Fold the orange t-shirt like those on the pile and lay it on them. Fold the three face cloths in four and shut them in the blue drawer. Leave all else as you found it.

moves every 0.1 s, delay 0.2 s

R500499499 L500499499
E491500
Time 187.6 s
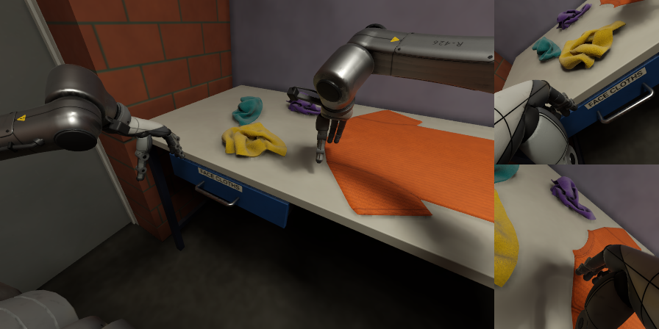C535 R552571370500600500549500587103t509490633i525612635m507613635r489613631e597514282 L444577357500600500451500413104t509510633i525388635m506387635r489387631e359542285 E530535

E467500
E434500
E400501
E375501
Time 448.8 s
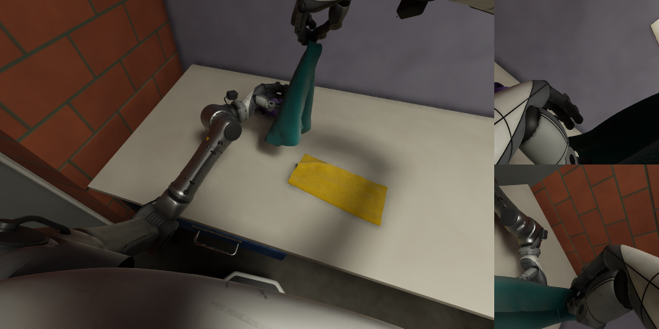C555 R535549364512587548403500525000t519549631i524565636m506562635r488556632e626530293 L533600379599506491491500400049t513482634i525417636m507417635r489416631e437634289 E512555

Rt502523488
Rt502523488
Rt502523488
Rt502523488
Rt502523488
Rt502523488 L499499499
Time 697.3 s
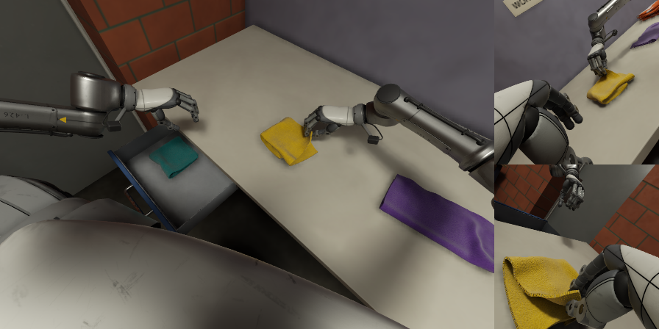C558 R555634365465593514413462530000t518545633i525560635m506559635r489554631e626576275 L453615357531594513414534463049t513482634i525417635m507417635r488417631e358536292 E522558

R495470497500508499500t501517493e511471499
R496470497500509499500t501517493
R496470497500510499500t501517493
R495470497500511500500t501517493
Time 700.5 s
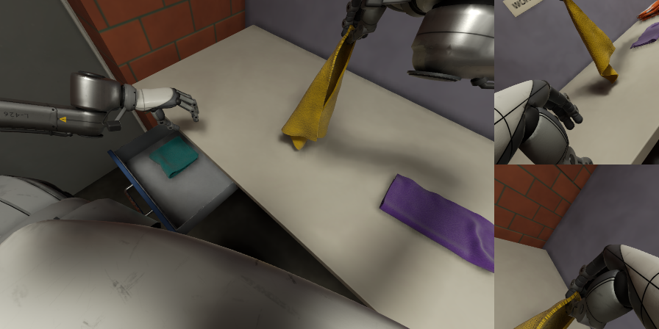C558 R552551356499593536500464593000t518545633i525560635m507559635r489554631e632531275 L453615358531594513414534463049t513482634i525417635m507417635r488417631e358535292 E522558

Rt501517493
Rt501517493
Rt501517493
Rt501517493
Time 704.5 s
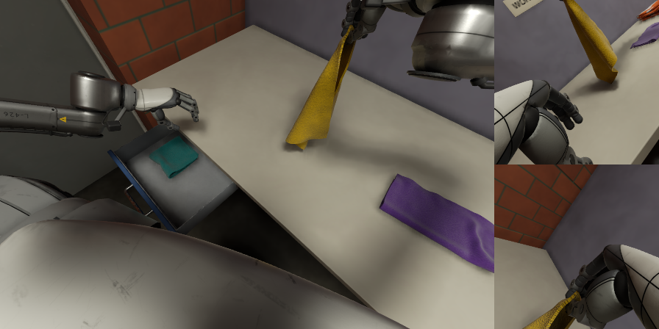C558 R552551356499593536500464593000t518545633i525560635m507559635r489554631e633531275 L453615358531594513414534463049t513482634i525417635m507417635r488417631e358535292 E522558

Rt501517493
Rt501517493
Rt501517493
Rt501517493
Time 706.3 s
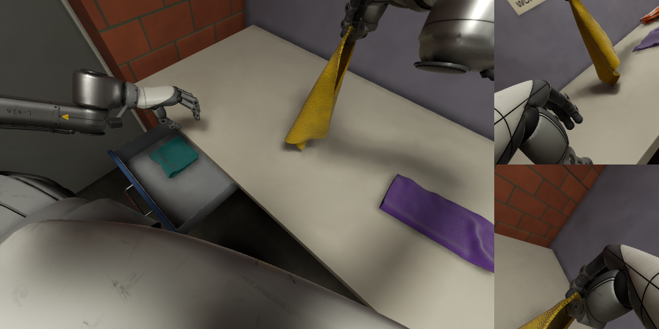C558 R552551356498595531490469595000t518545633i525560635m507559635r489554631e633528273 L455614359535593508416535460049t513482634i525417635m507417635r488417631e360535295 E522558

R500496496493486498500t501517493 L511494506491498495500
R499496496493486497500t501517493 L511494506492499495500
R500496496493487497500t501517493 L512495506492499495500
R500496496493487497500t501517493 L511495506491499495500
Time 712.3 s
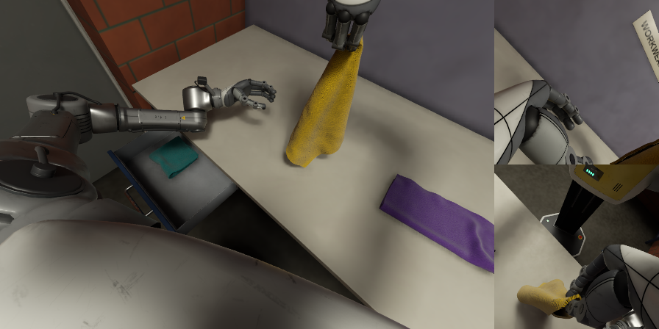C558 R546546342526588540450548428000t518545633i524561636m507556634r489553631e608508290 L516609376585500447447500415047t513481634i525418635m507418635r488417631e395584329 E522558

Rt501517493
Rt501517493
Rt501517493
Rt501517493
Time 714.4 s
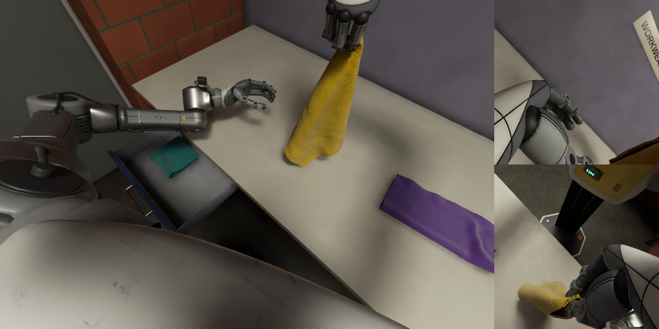C558 R546546342526588540450548428000t518545633i524561636m507556634r489553631e608508290 L516609376585500447447500415047t513481634i525418635m507418635r488417631e395584329 E522558

R501499498t501517493 L516495497500506500500t500498500i500501500
Rt501517493 L520493497500508500500i500501500m500501500
Rt501517493 L522493497500509500500t500497500r500502500
Rt501517493 L523493496501509500500t500493499i500504500m500502500
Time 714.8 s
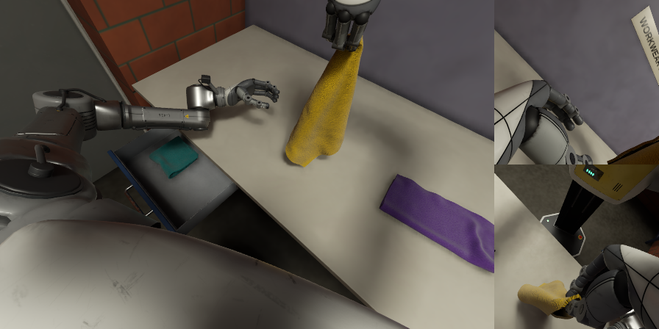C558 R547546342526588540450548428000t518545633i524561636m507556634r489553631e608508290 L520608376581500442442500419043t514479634i525420635m507419635r488418631e401582334 E522558

Rt501517493 L523493496501509501500t500499500i500501500
Rt501517493 L522493496500508501500r500501500
Rt501517493 L518493497500507500500m500501500
Rt501517493 L513495497500505500500
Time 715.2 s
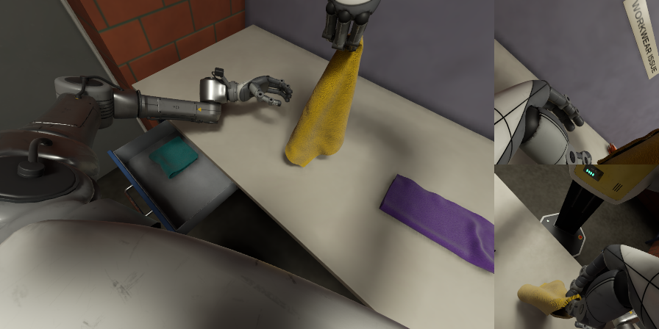C558 R546546342526588540450548428000t518545633i524561636m507556634r489553631e608508290 L530605374573500432432500427037t514475634i525422635m507421635r488420631e411579341 E522558

Rt501517493 L507497498t500501500
Rt501517493
Rt501517493
Rt501517493
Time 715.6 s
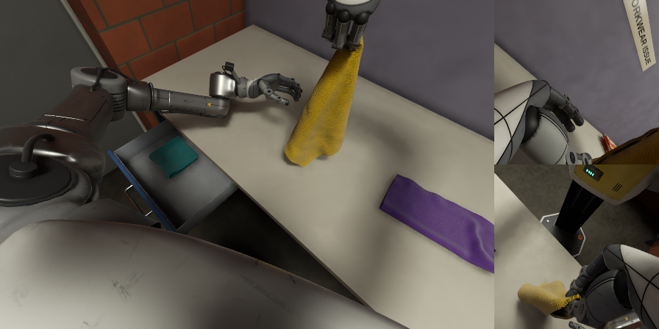C558 R546546342526588540450548428000t518545633i524561636m507556634r489553631e608508290 L534604373569500427427500431040t514477634i525421635m507421635r488420631e415578343 E522558

Rt501517493
Rt501517493
Rt501517493 L501499498
Rt501517493 L502499498
Rt501517493
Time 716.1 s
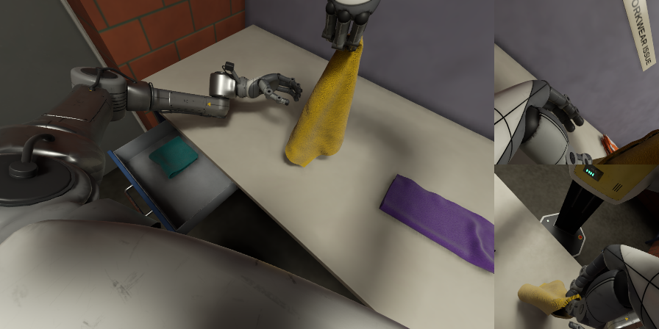C558 R546546342526588540450548428000t518545633i524561636m507556634r489553631e608508290 L534604373569500427427500431040t514477634i525421635m507421635r488420631e415578343 E522558

Rt501517493
Rt501517493
Rt501517493
Rt501517493
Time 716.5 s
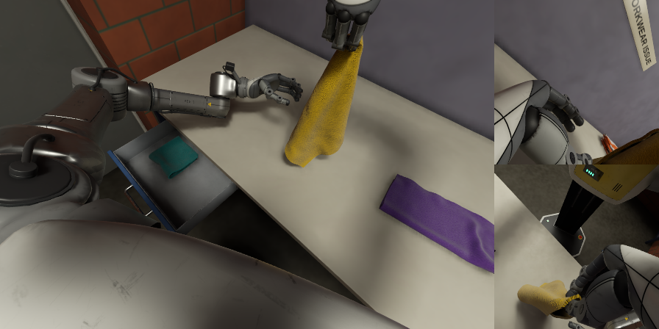C558 R546546342526588540450548428000t518545633i524561636m507556634r489553631e608508290 L534604373569500427427500431040t514477634i525421635m507421635r488420631e416578343 E522558

Rt501517493 L502499498
Rt501517493 L505498497
Rt501517493 L509497495500499500500t500501500i500499500m500499500r500499500
Rt501517493 L514497494500498500500
Rt501517493 L516497493500498500500t500501500i500499500m500498500
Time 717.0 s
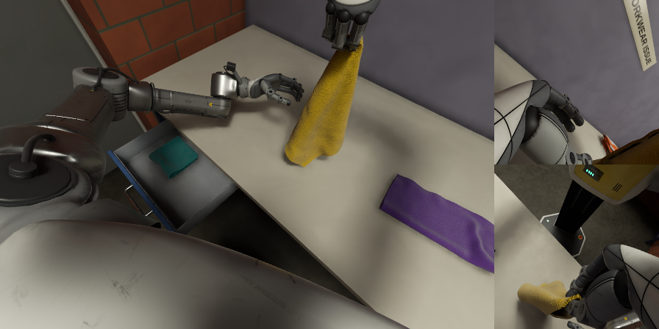C558 R546546342526588540450548428000t518545633i524561636m507556634r489553631e608508290 L536604373569500428428500431040t514477634i525421635m507421635r488420631e416578343 E522558

Rt501517493 L515497492500498500500t500501500
Rt501517493 L512497492500498500500i500499500r500499500
Rt501517493 L510497491501498500500t500501500
Rt501517493 L509498491
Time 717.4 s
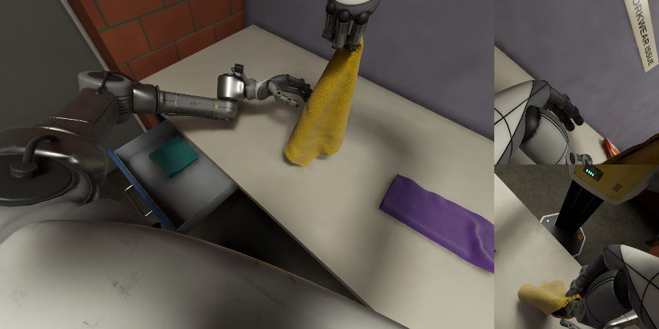C558 R546546342526588540450548428000t518545633i524561636m507556634r489553631e608508290 L542603370571499430430500429043t514478634i525420635m507419635r488419631e418580343 E522558

Rt501517493 L508498491500499500500
Rt501517493 L506498491
Rt501517493 L504498492
Rt501517493 L503498493
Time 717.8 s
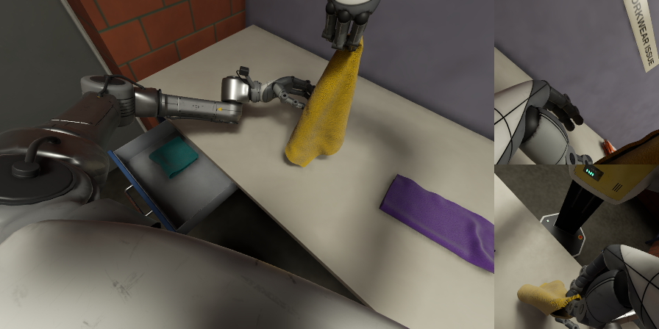C558 R546546342526588540450548428000t518545633i524561636m507556634r489553631e608508290 L545602367572500431431500428043t514479634i525419635m507419635r488419631e418582342 E522558

Rt501517493 L501499494
Rt501517493 L499499494
Rt501517493 L498499493
Rt501517493 L498499492
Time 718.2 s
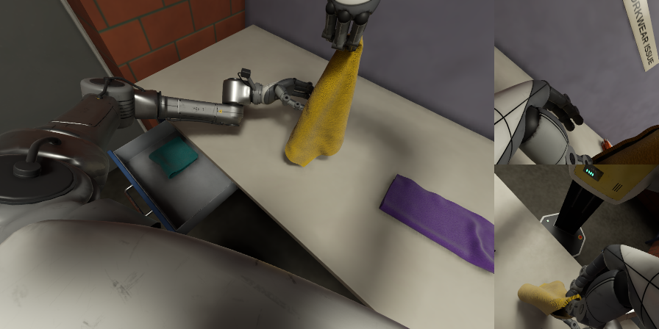C558 R546546342526588540450548428000t518545633i524561636m507556634r489553631e608508290 L546602365572500431431500428043t514479634i525419635m507419635r488419631e417583341 E522558

Rt501517493 L497499492
Rt501517493 L496499492
Rt501517493 L496499494
Rt501517493 L497499495
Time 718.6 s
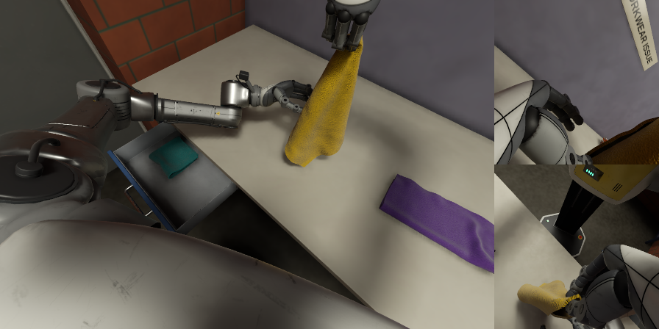C558 R546546342526588540450548428000t518545633i524561636m507556634r489553631e608508290 L544602362572500431431500428043t514479634i525419635m507419635r488419631e415584340 E522558

Rt501517493
Rt501517493
Rt501517493
Rt501517493
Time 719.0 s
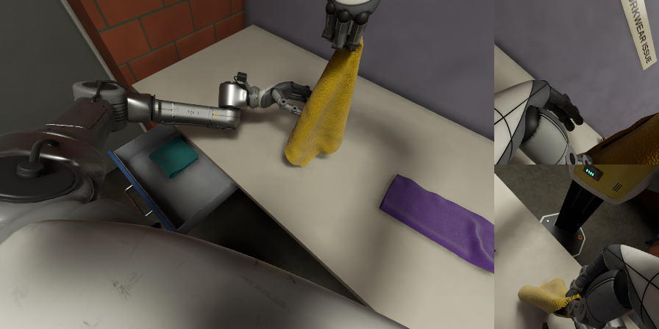C558 R546546342526588540450548428000t518545633i524561636m507556634r489553631e608508290 L543602361572500431431500428043t514479634i525419635m507419635r488419631e414584340 E522558

Rt501517493
Rt501517493
Rt501517493
Rt501517493
Rt501517493
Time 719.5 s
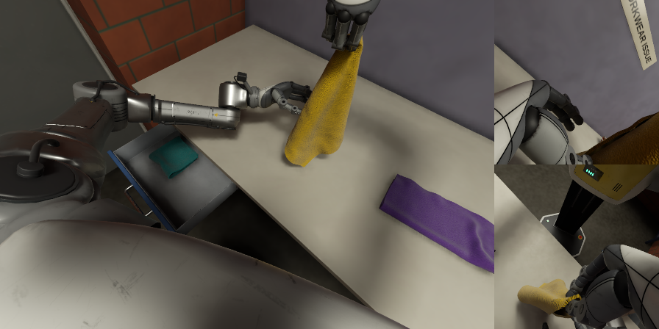C558 R546546342526588540450548428000t518545633i524561636m507556634r489553631e608508290 L543602361572500431431500428043t514479634i525419635m507419635r488419631e414584340 E522558

Rt501517493
Rt501517493
Rt501517493 L501499498
Rt501517493 L502499497
Rt501517493 L504500495
Rt501517493 L505500494
Rt501517493 L506500493
Rt501517493 L506500493
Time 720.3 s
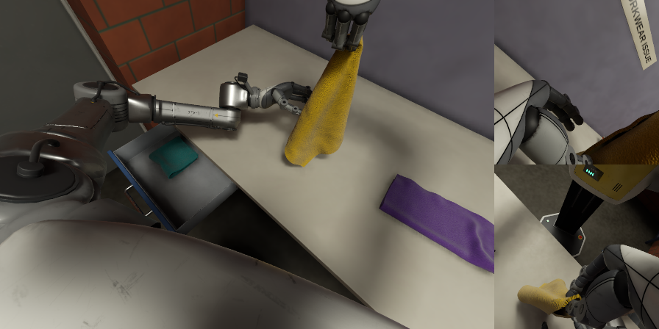C558 R546546342526588540450548428000t518545633i524561636m507556634r489553631e608508290 L544603360572500431431500428043t514479634i525419635m507419635r488419631e415585339 E522558

Rt501517493 L505499493
Rt501517493 L504499494
Rt501517493 L503499496
Rt501517493
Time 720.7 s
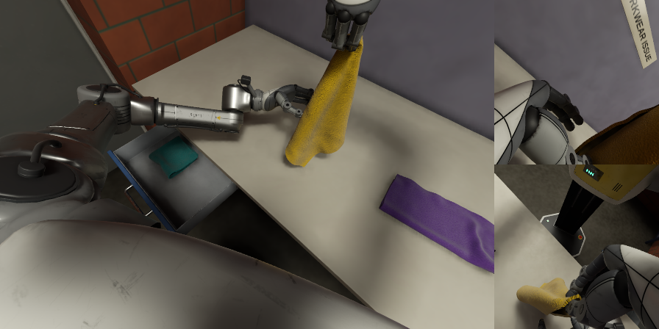C558 R546546342526588540450548428000t518545633i524561636m507556634r489553631e608508290 L547603358572500431431500428043t514479634i525419635m507419635r488419631e415586339 E522558

Rt501517493
Rt501517493
Rt501517493
Rt501517493
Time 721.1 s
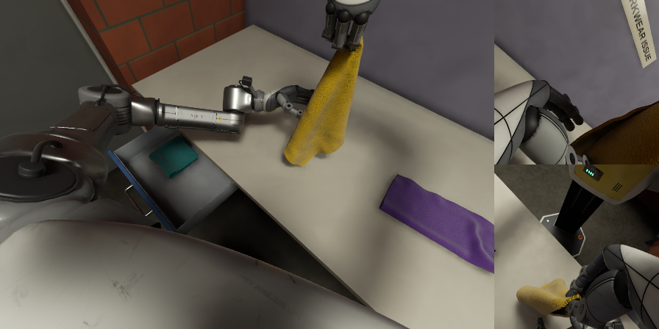C558 R546546342526588540450548428000t518545633i524561636m507556634r489553631e608508290 L547603358572500431431500428043t514479634i525419635m507419635r488419631e416586339 E522558

Rt501517493
Rt501517493 L501499498
Rt501517493 L502500498
Rt501517493 L504501497
Rt501517493 L505501496
Rt501517493 L506501496
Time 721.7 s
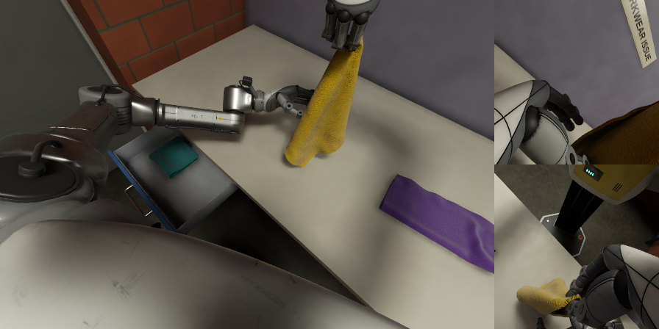C558 R546546342526588540450548428000t518545633i524561636m507556634r489553631e608508290 L548603357572500431431500428043t514479634i525419635m507419635r488419631e416587339 E522558

Rt501517493 L507501496
Rt501517493 L507502496
Rt501517493 L507502495
Rt501517493 L506501496
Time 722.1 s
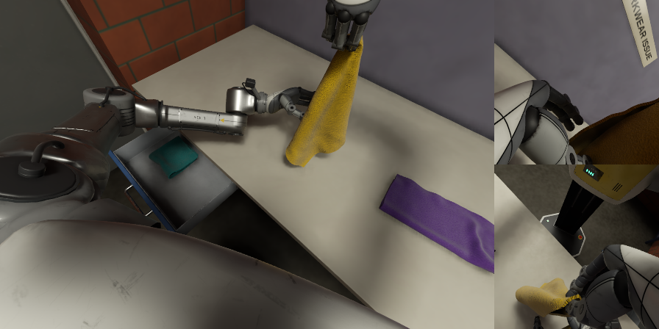C558 R546546342526588540450548428000t518545633i524561636m507556634r489553631e608508290 L550604356572500431431500428043t514479634i525419635m507419635r488419631e418588339 E522558

Rt501517493 L504501497
Rt501517493 L503500497
Rt501517493
Rt501517493
